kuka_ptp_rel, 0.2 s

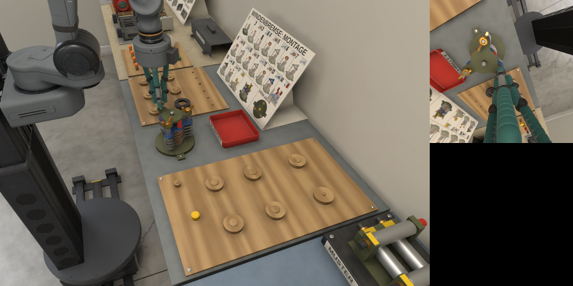R joints 39 -33 -2 146 -10 42 56, 372 -117 997, 0 1 -100, -96 -29 0, 18. Torso joints 795. Base. Camera 247 -908 1549, 27 68 -68, 94 -35 1

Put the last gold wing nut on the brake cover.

PTP_REL {A1 2.94, A2 -4.70, A3 1.51, A4 -0.52, A5 0.37, A6 -1.18, A7 2.04}
GRIP(0.0)
